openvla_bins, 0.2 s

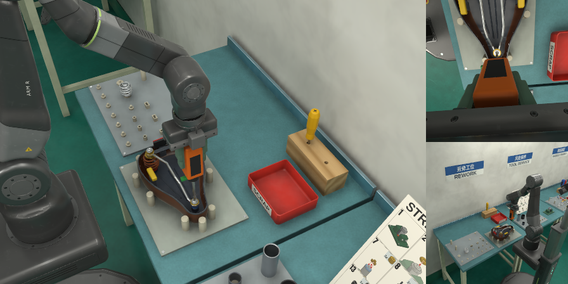R -49 38 1046, 1 69 72, 90 -33 30, 42. Base. Camera 1002, -1 -70 -72

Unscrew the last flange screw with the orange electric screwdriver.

128 128 128 128 128 128 74 128 128 128
